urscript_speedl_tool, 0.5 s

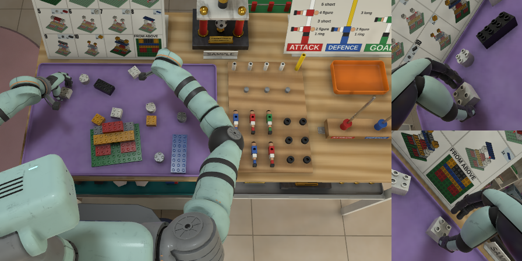R -100 1094 629, 0 100 0, -9 0 100, 42, tips 12 12 104, 20 66 105, 5 66 105. L -435 1119 554, 0 100 0, -30 0 -95, 42, tips 13 -12 104, 20 -67 105, 5 -67 105. Base. Camera 1949, 0 94 35, 100 0 0

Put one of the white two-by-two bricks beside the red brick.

speedl(in_tool([0.000, 0.000, 0.000, 0.00, 0.00, 0.00]), a=5) # right
rq_move(123) # right
set_thumb([0.000, 0.000, 0.000]) # right
set_index([0.000, 0.000, 0.000]) # right
set_middle([0.000, 0.000, 0.000]) # right
speedl(in_tool([0.000, -0.001, 0.006, 0.00, 0.00, 0.00]), a=5) # left
rq_move(173) # left
set_thumb([0.000, 0.000, 0.000]) # left
set_index([0.000, 0.015, 0.000]) # left
set_middle([0.000, 0.015, 0.000]) # left
set_base([0.000, 0.000, 0.000])
